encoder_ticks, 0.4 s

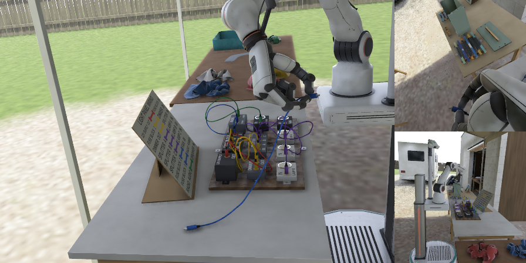R joints -54 34 70 14 88 -14, 260 631 358, -84 0 -54, 38 71 -59, 0, tips 25 54 155, 26 80 157, 9 64 89, -14 61 80, -32 60 72. Torso joints 586. Base. Camera 337 1661 687, 20 -91 -36, -98 -17 -11
1431,2432,2844,2204,3047,1888,0,25,54,155,26,80,157,9,64,89,-14,61,80,-32,60,72,586,0,0,2048

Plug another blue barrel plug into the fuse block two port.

1496,2391,2890,2147,3101,2013,0,26,64,149,28,70,152,9,63,89,-14,61,80,-31,60,72,586,0,0,2048
